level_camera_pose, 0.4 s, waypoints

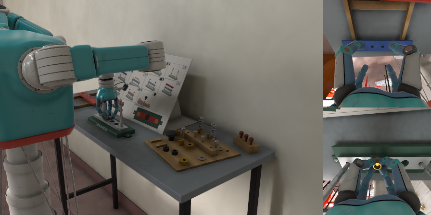R -220 466 1269, 0 100 0, -13 0 -99, 14, tips 0 -13 123, 14 0 123, 0 14 123, -14 0 123. L -479 420 1526, 0 100 0, 99 0 -17, 70, tips 0 42 123, 42 0 123, 0 -42 123, -41 0 123. Base. Camera 506, 0 32 95, 100 1 0
R445617567500600500487500401014t500500500i500500500m500500500r500500500 L380605632500600500599500483070t500500500i500500500m500500500r500500500 B500500500

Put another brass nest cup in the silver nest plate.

R445616567500600500487500401017t500498500i502500500m500502500r498500500 L380605632500600500599500483071t500501500m500501500
